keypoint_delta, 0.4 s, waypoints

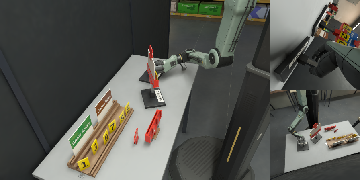R 78 754 1213, -87 20 44, -45 -1 -89, 32, tips 19 31 149, 31 82 150, 8 81 150, -14 49 77. Base. Camera 843, -4 62 79, 100 6 0

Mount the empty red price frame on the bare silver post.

R503489499502500504497500496t500497500i500503500m500503500r500500502 B500500500
